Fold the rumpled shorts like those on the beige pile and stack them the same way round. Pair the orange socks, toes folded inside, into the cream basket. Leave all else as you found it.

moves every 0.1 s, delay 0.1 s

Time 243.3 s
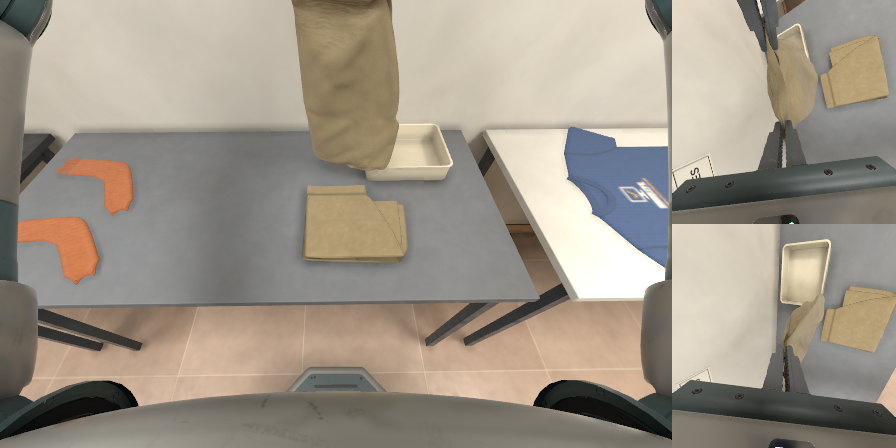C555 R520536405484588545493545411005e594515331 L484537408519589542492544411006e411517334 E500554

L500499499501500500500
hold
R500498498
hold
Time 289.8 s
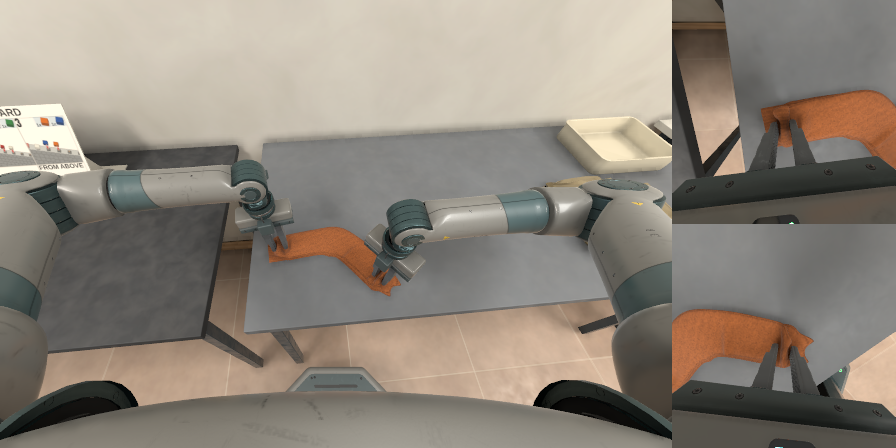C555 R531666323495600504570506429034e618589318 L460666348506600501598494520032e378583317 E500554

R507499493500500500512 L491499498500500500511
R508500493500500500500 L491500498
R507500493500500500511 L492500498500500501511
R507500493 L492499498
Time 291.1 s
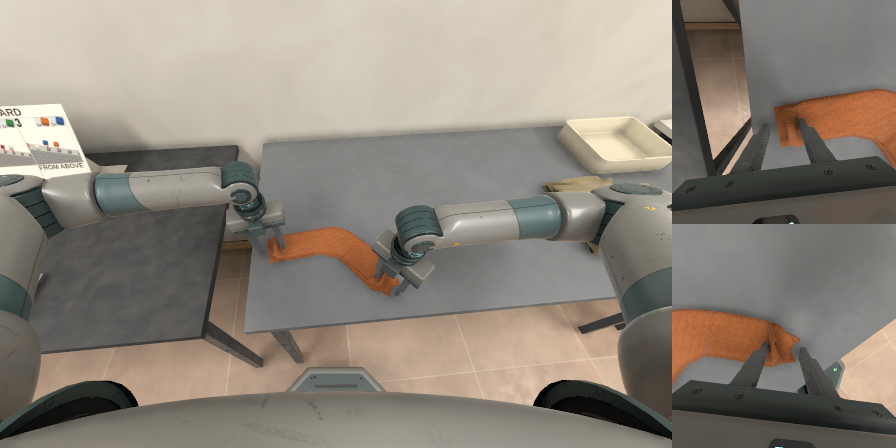C555 R535666320497600503570505428057e622589316 L454666347505600501598495520054e374582315 E500554

L500502500
R500502499 L500502500
R500503499 L500502499
R500503499e500498501 L500502499
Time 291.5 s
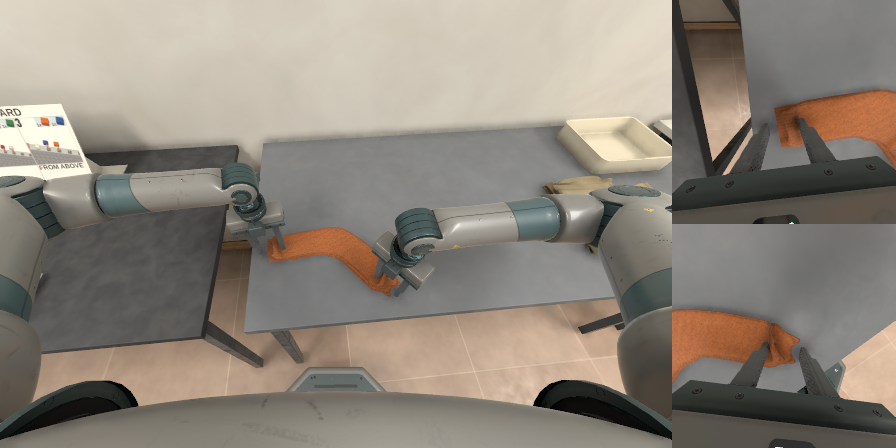C555 R535667320497600504570505428057e622589315 L454667347505600501598495520054e374583314 E500554

hold
hold
hold
hold
R499502500499500500495 L502502500500500500495
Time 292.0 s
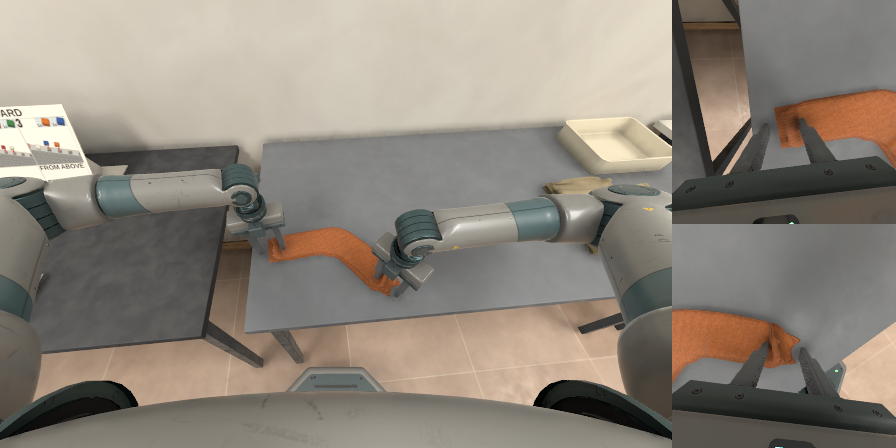C555 R535668320496600504570506428057e622589316 L454668347505600501598495520054e374583315 E500554

R498502501499500501491 L503502500500500500490
R497502503 L504502500
R497502503500500500494 L504502500500500500496
R497502503 L505502500
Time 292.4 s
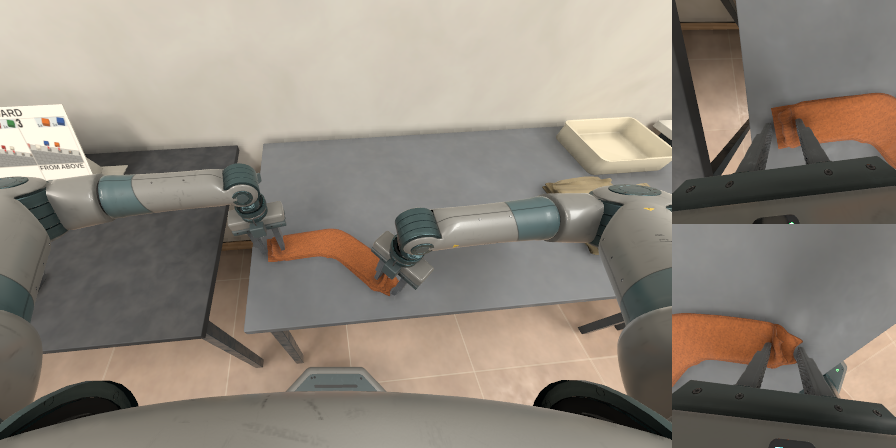C555 R535668321495600504570506429042e622589316 L455668348506600501598494520040e374583315 E500554

R497502503500500500495 L504502500500500500495
R497502503 L505502500
R497502503500500500495 L504502500500500500496
R497503503501500500500 L505502500500500499500
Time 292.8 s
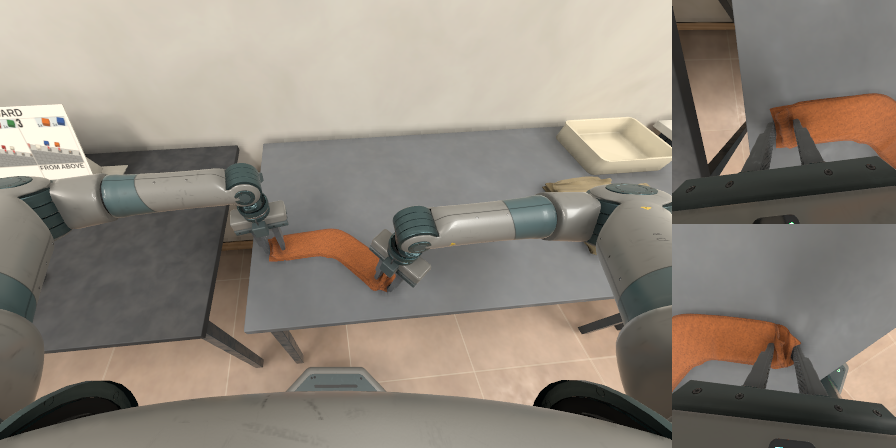C555 R533668322495600504570507429031e621589316 L457668348506600502598493520031e375584316 E500554

R497503503501500500495 L505502500500500499495
R496503503 L505502500
R497503503500500500495 L505502499500500500496
R496503503 L505502499
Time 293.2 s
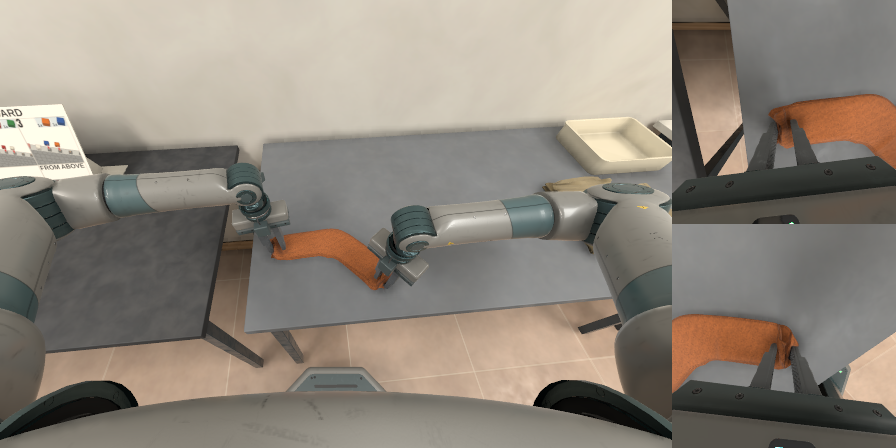C555 R532668323495600506570508429021e620589317 L458668348508600502598492520021e376584316 E500554

R497503503500500501496 L505503499500500500495
R496503503 L505503500500500499500
R497503503500500500493 L505503500500500499492
R496503503500500500500 L506503500500500500492
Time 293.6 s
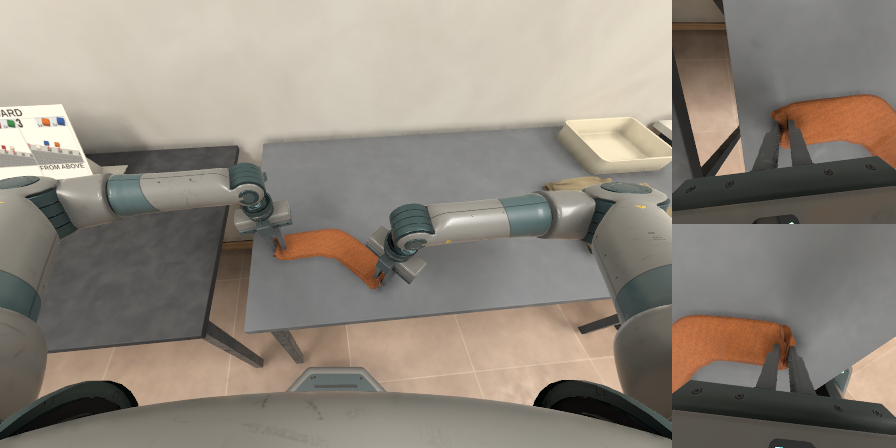C555 R531668325494600506570509429009e619589317 L460668349508600502598491520009e377584317 E500554

R496503503500500500496 L506503500
hold
hold
L501503499500500500495
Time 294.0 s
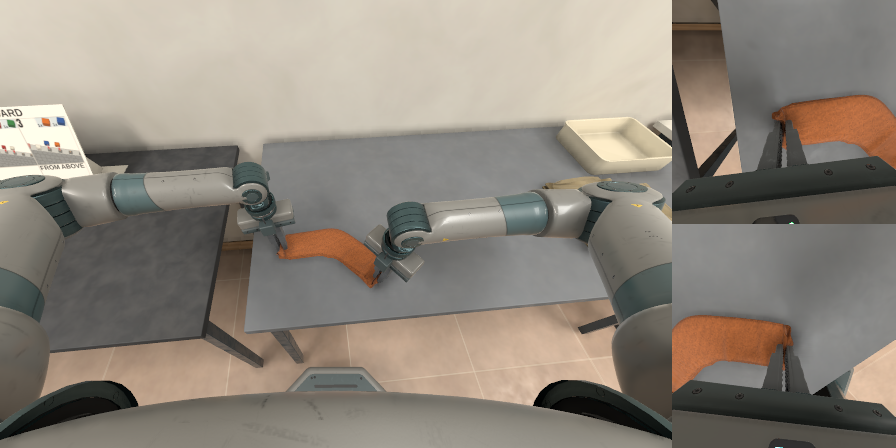C555 R530668325494600506570509429005e618590318 L461668349508600502598492520008e378585318 E500554

R499503500500500500497
hold
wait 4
R498497502499500499500 L500502498500500496500
R496491504 L500501498501500492500
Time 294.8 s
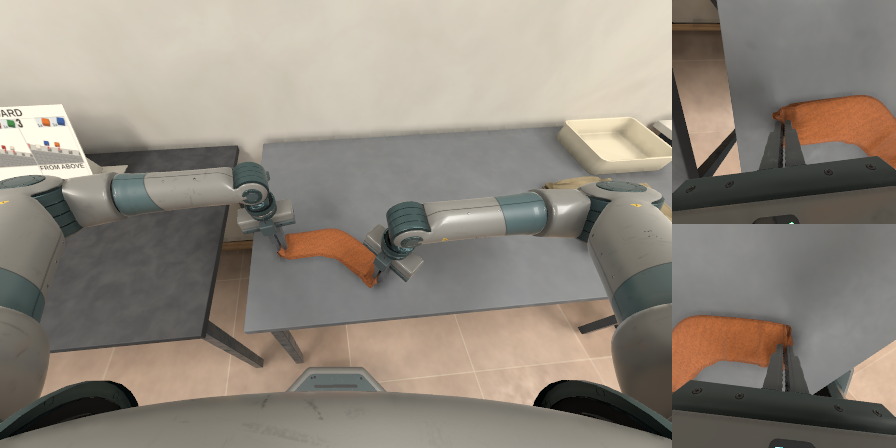C555 R530668326494600506570509429005e618590318 L462668349508600502598492520005e378585318 E500554

R494485506498499498500 L500500498502500489500
R493482506498499497500 L500499498502500488500
R491481507498498497500 L500499498502500488500
R490483509498496498500 L501499499502500488500
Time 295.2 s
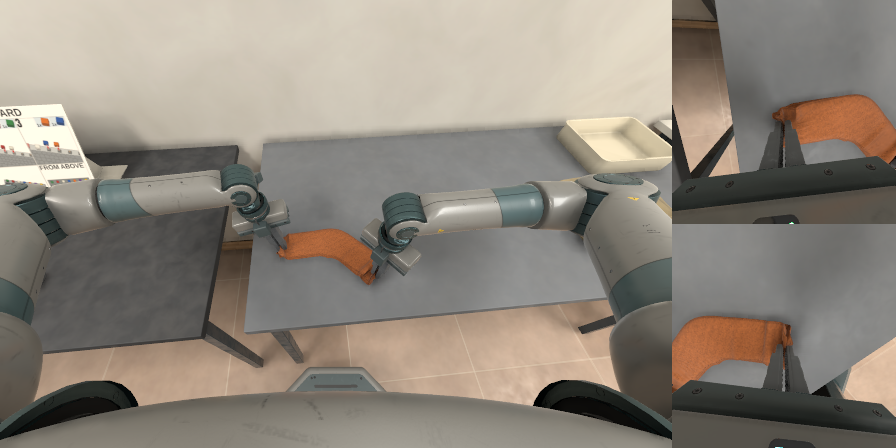C555 R528664327496600504570506429005e615587321 L462667349519598504596481520005e373585312 E500554

R489484511499495498500 L501498499502500488500
R488486512498495498500 L501498499503500488500
R487487512498495498500 L500498499503500488500
R486489513498495498500 L500498499503499489500e485500483
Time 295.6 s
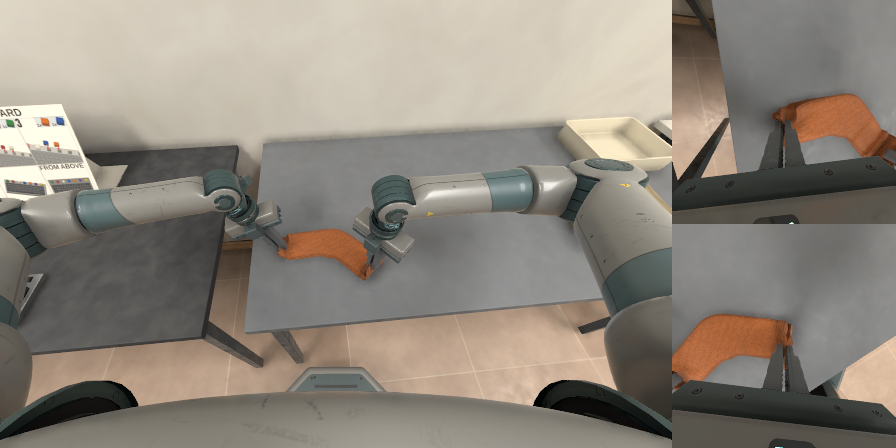C555 R525658331498600502574502432005e610583326 L462667348532595506593467519005e367586305 E500554

R486492512498495497500 L500498499502499490500
R486495512498495497500 L500498499502500491500
R486497510498494497500 L501498500502500491500
R486499510498494497500 L501499499502500492500
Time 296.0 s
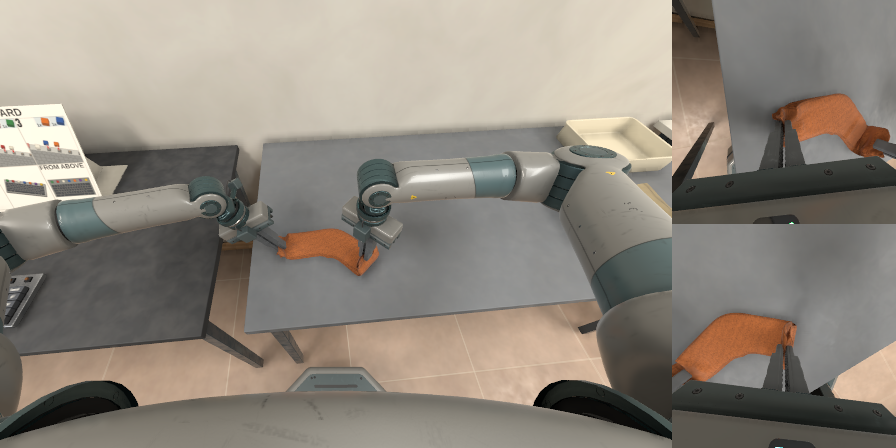C555 R520655335501600499577498437005e603580330 L462667348543590509588456519005e362586300 E500554

R485500510498494496500 L501499499502500492500
R485501510498494496500 L501498499502500492500
R485502510498494496500 L500498499502500492500
R486503509498494497500 L501498499502500492500
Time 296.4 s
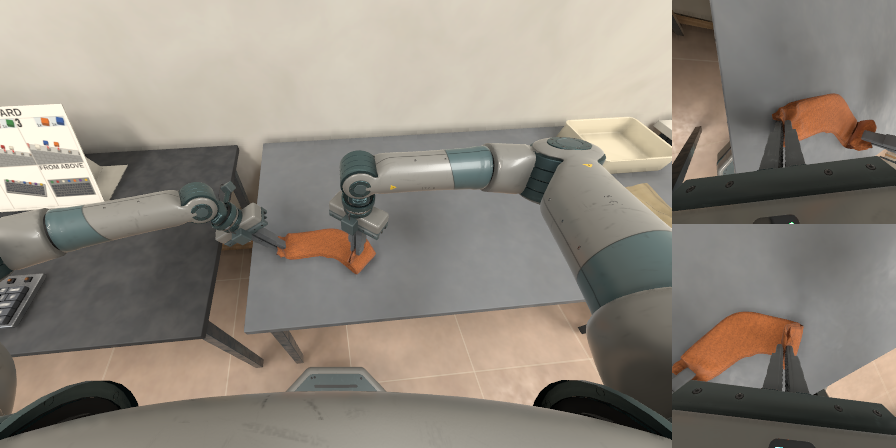C555 R514656339506600496582493442005e594579334 L462666348552585510583447518005e359587295 E500554

R486505509498495497500 L501499499502500493500
R487507508498495498500 L501499499501500494500
R487510506499495498500 L501499500501500495500
R487511506499495498500 L501499500501500496500
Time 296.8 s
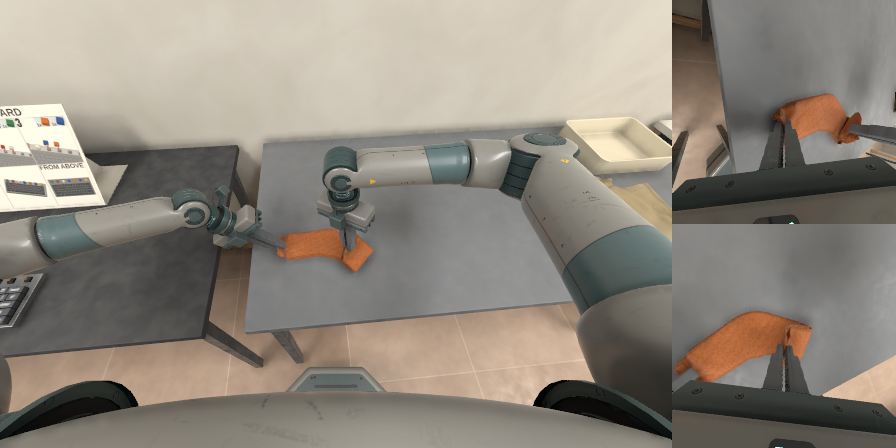C555 R509657343510599494585488448005e586579336 L462666348559580512578440517005e357588292 E500554

R487512505499495497500 L501499499501500496500
R487512505499496497500 L501499499501500496500
R487512505499496498500 L500499499501500496500
R487511506499496498500 L500499499501499496500
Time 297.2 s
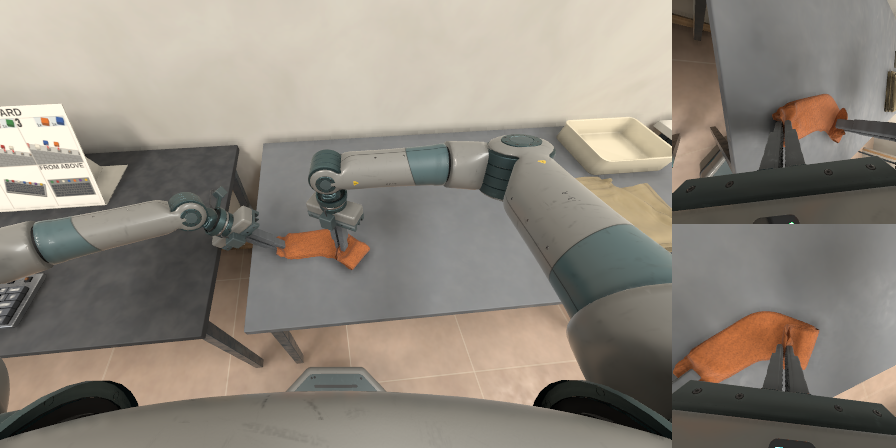C555 R505662345514599493587484453005e578581337 L462666349563577513575436516005e356588290 E500554

R491507504
R496503502500498499500
hold
hold
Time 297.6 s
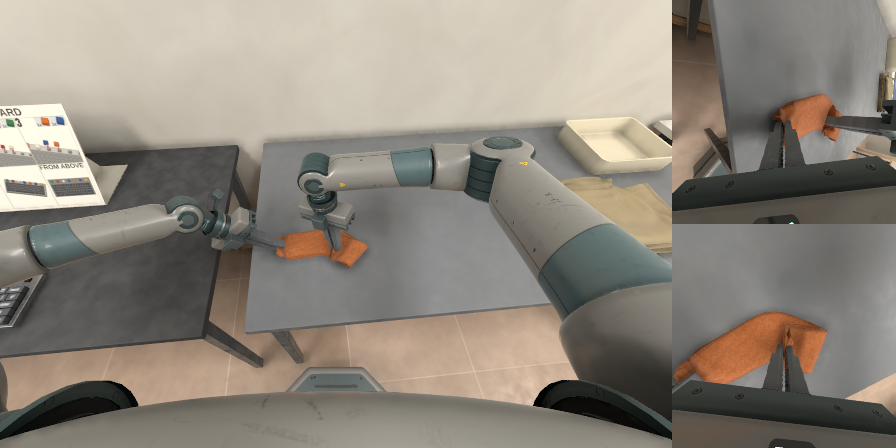C555 R501665347516598492588482456005e573583338 L462666349566574514573433516005e355589288 E500554

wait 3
L502500499
L503500498
hold
hold
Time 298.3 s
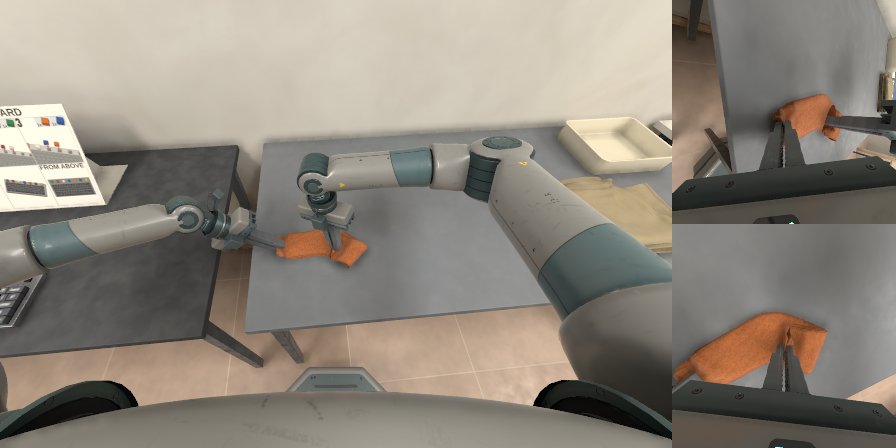C555 R501665347516598492588482456005e573582338 L462666349565574514573433516005e355589288 E500554

hold
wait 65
R500499503501500502500
R499498507502499504510
R497498508502499505507
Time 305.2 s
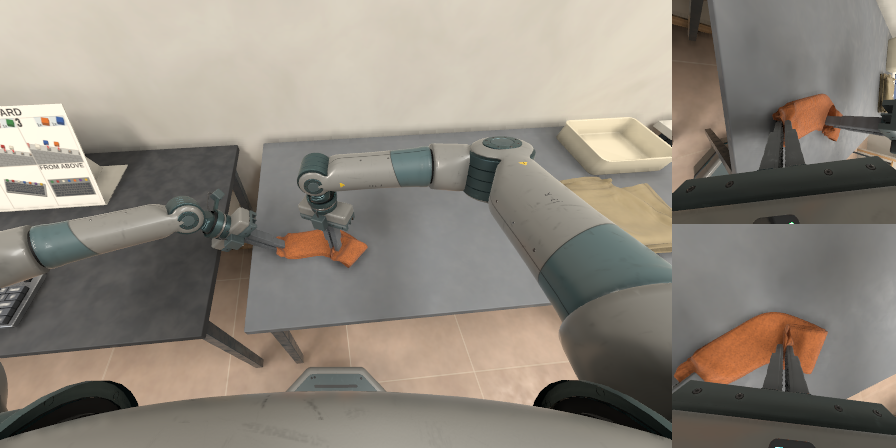C555 R501665347516598493588483456005e573582338 L462666349565575514573433516005e355589288 E500554

R496498506502499505514
R495498504502500504500
R495497503502500504500
R493498503502500504500
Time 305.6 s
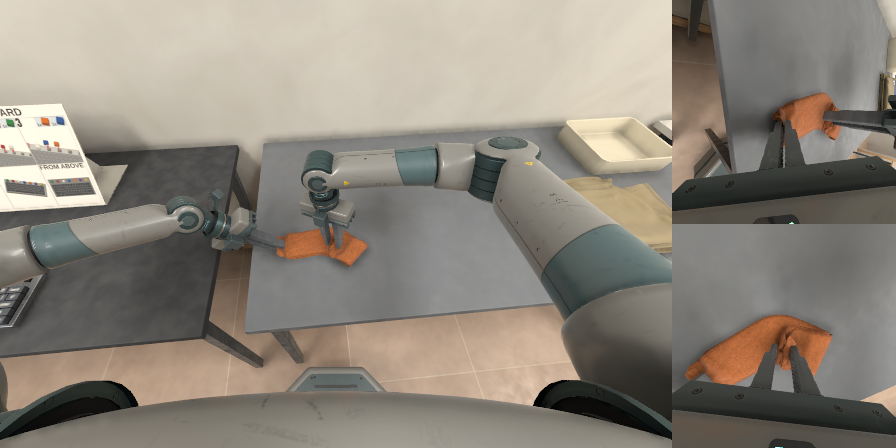C555 R500664350510599495590489457024e575582338 L462666349565575514573433516005e355589288 E500554

R490498504502500504500
R488499505502500504500
R487499505
R487499506501500503500
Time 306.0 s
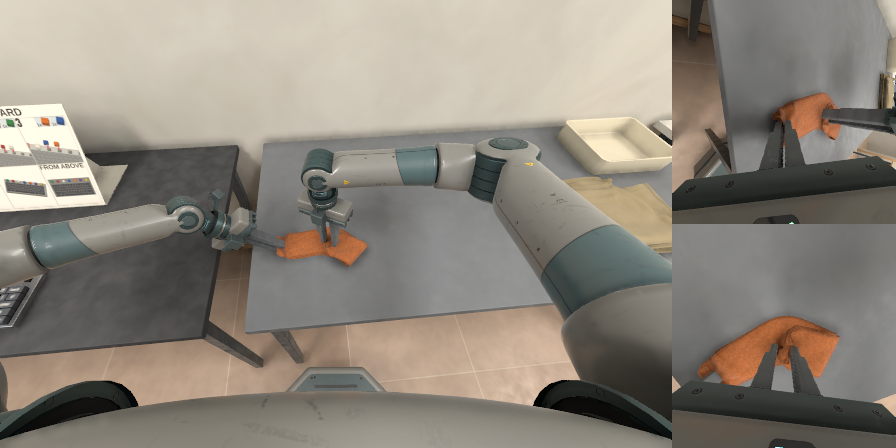C555 R496664351506600497590494457024e575583338 L462666349565575514573433516005e355589288 E500554

R487499506502500504500
R487499506502500504500
R487497505502500504500
R490488504
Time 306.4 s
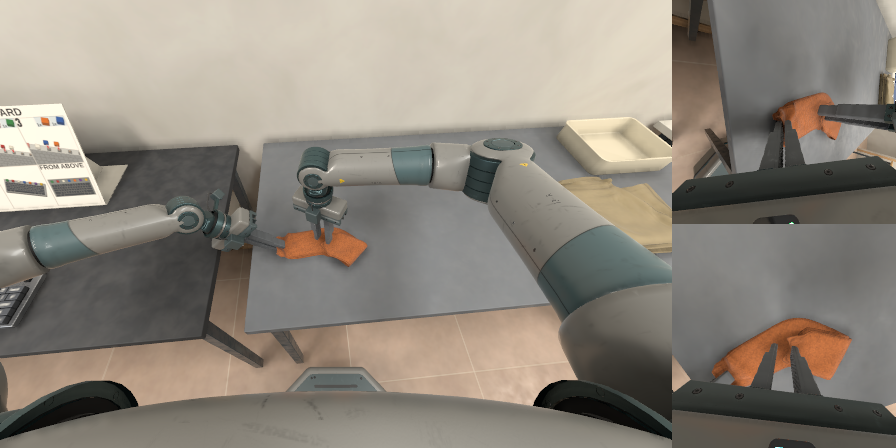C555 R492664354502600499590498456024e573583338 L462666349565574514573433516005e355589288 E500554

R494478502501500501504
R497471501
R501470499500500500504
R515474492500502501500
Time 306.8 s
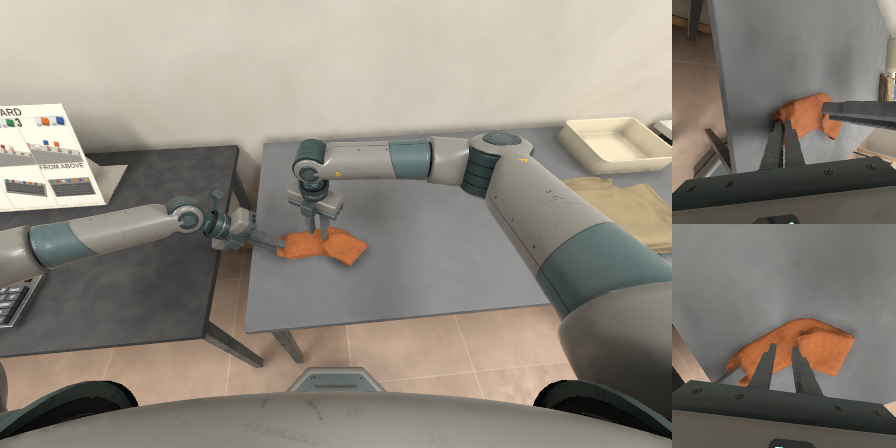C555 R488658355500600500590500457028e571580339 L462666349565574514573433516005e355589288 E500554

R530478484500503502504
R542482479501504502500
R546484476501504502504
R547484475501504502500
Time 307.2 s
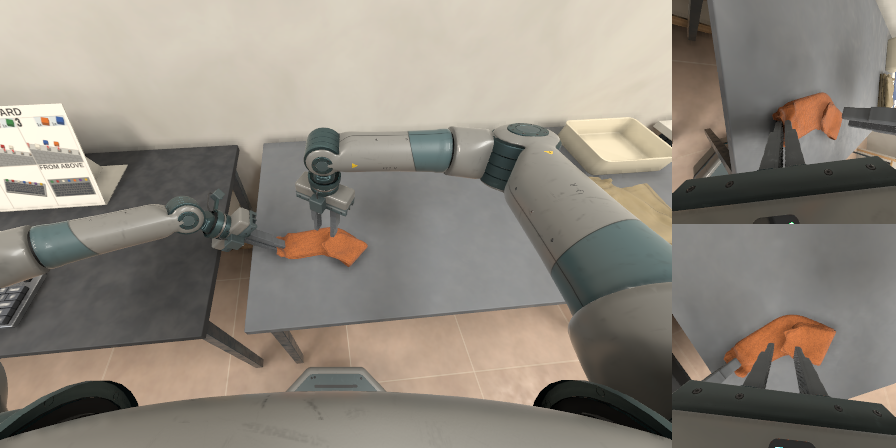C555 R496650351498600501589502454037e581576338 L462666349565574514573433516005e355589288 E500554

R546484475500504501504
R546484475500505501500
R546485476500505502505
R544489479501504503500
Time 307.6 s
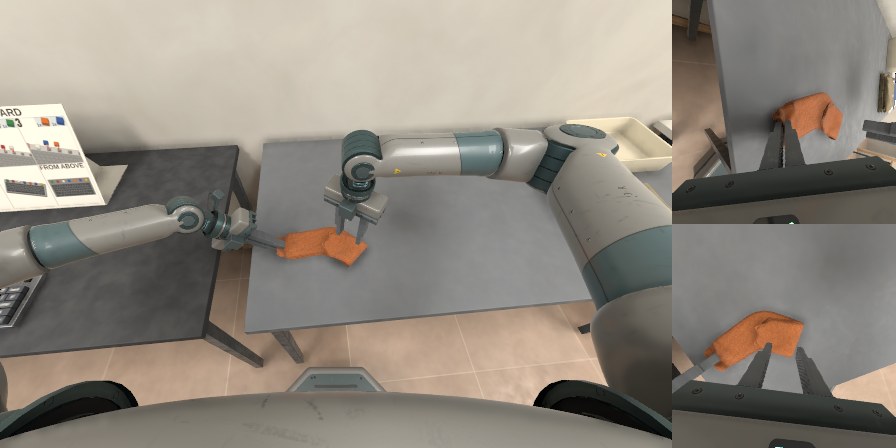C555 R512645343496600502586504450045e599574334 L462666349565574514573433516005e355589288 E500554

R542494482502503504505
R540498484503503505500
R540500485503503505504
R540500485503503505500
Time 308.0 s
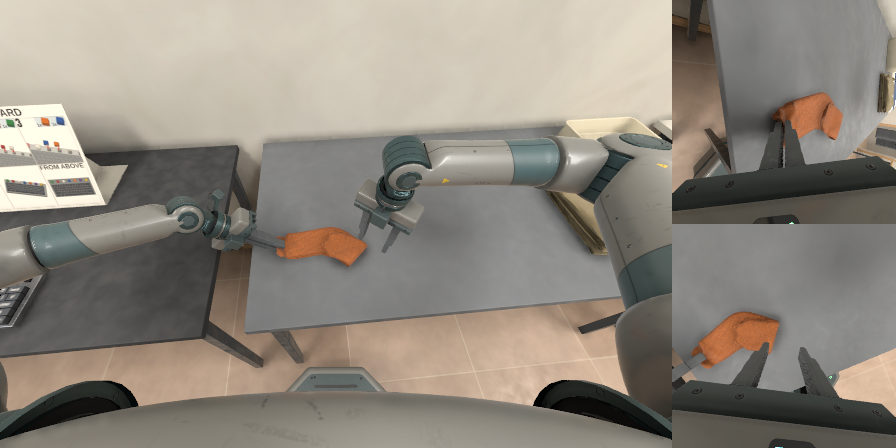C555 R526642336492600505584510446055e616573325 L462666349565574514573433516005e355589288 E500554

R540499486503503505505
R540499486504503505500e548495459
R537500486504503505500e543494459
R526500490
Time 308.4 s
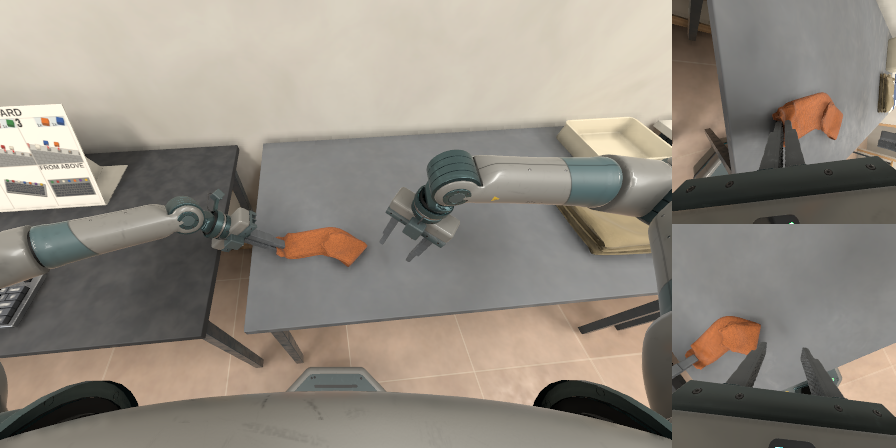C555 R540642332486598510581517443064e633573312 L462666349565574514573433516005e355589288 E500554

R513499494
hold
hold
hold
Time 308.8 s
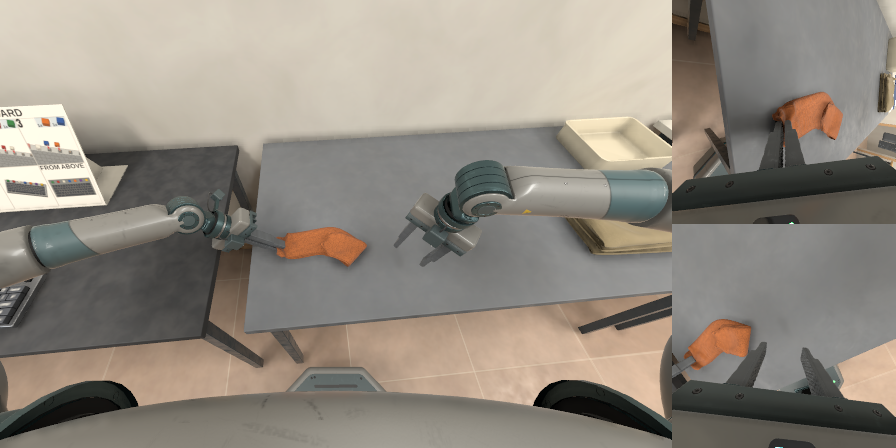C555 R546642330483598512579521443064e640572305 L462666349565575514573433516005e355589289 E500554

hold
R509496504 L504492501499502505500
R517492509 L507484502498504511500
R522489513 L510477503498505515500
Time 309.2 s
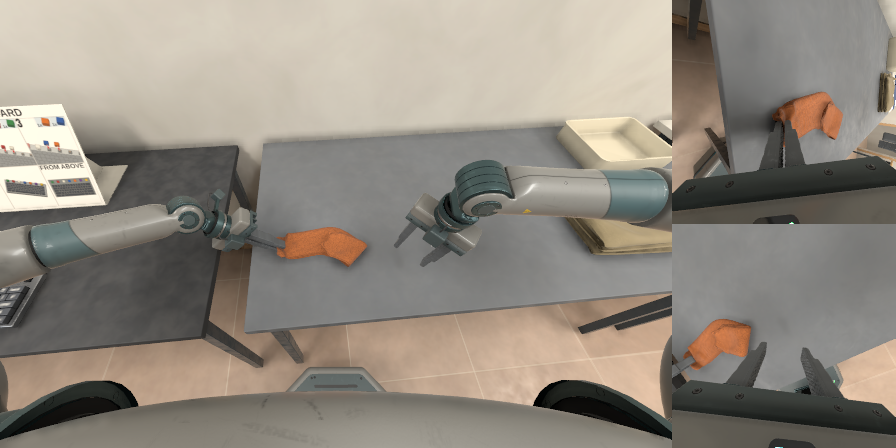C555 R547642330483598512579521443064e641571304 L462666349565575513574434516005e355589289 E500554

R523489513 L512476502498505517500
R523489512 L514477502498505516500
R522490511 L517479502499506514500e526486539
R521490512 L519480503499506513500
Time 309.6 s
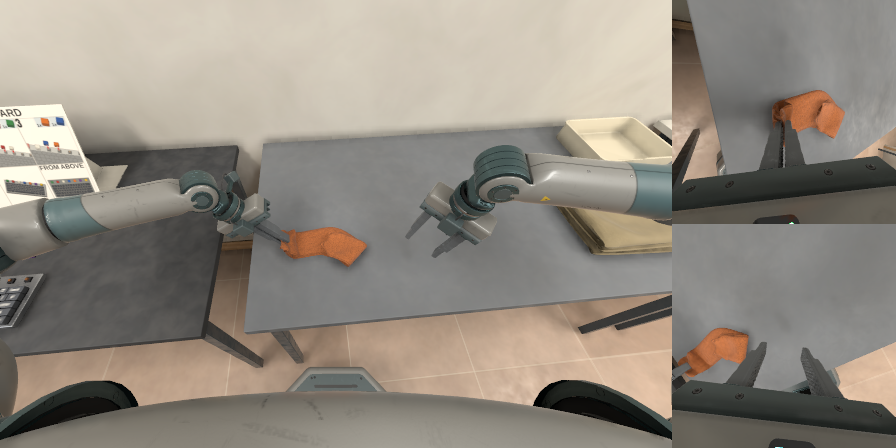C555 R554639334483598512579521443064e646567299 L466658349550586508585449513005e361584300 E500554

R519490511 L520481502499507512500
R519490511 L522482502499507512500
R519490510 L523485501499507512500
R519490510 L525488500500508512500
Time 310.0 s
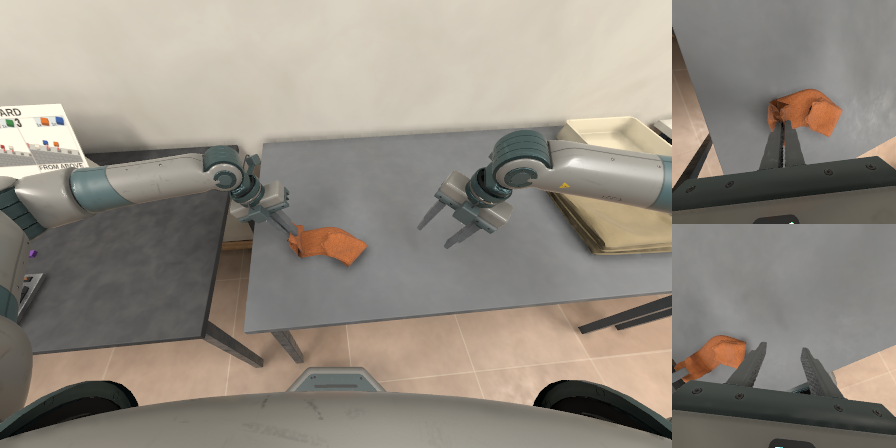C555 R561635338483598512579521443064e649564294 L473652351538593503592462506005e371580313 E500554

R519490511 L526491499500509512500
R519490511 L527495498501509513500
R519490511 L528497497501509513500
R517491510 L528499497501510513500
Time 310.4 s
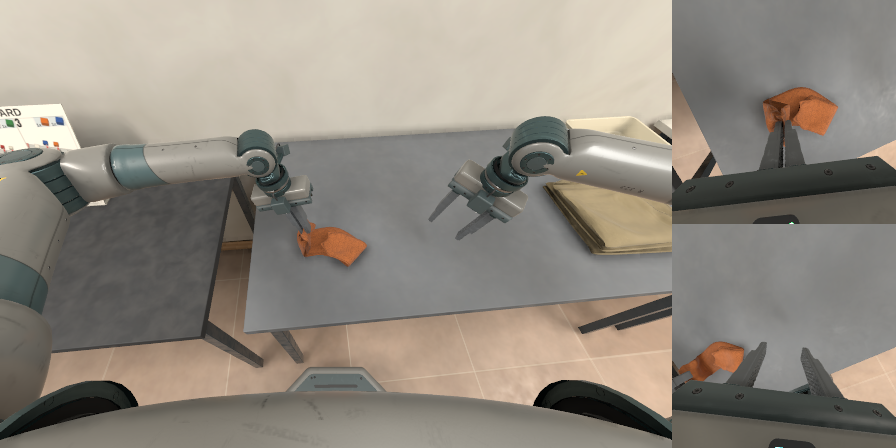C555 R568632342483598512579521443064e652562290 L482649351524597500597476497005e385576325 E500554

R516491509 L526500497501510512500
R513493507 L523504496501508510500
R510493505 L521506495502507508500e539496516
R507495504 L518510494502506507500
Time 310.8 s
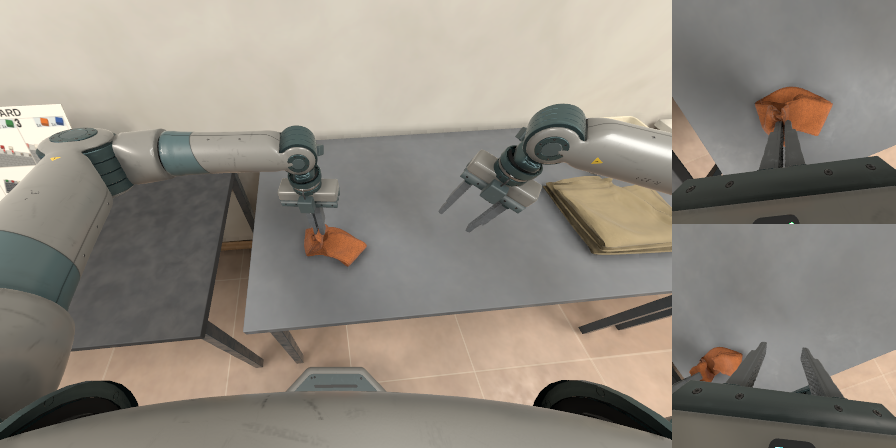C555 R574629346483598512579521443064e654560287 L491649350509600499599491486004e401574334 E500554

R506495503 L516511494502505506500
R505496503 L515512494501505506500
R505496503 L516512495501505506500
R505496503 L516513494502505506500
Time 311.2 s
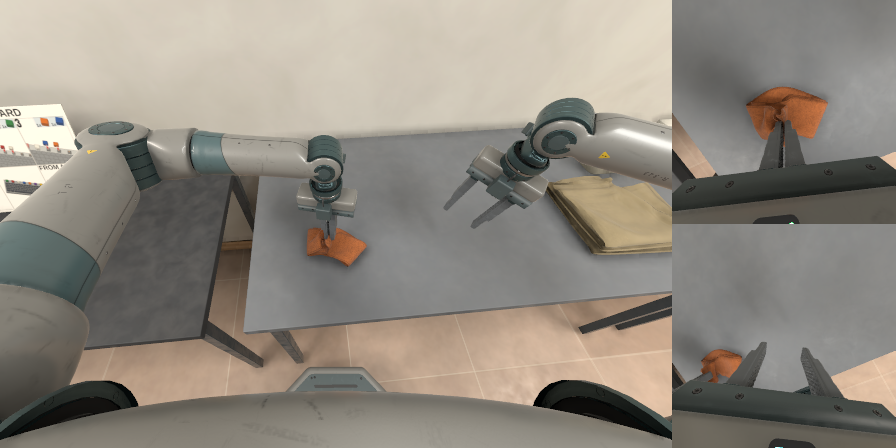C555 R576628347483598512579521442064e654559286 L497653348501600500598499479004e413575337 E500554

R505496502 L516513494502505506500
R505496502 L516512494502505506500
R504497502 L514511494501505506500
R503497501 L510508496501504504500
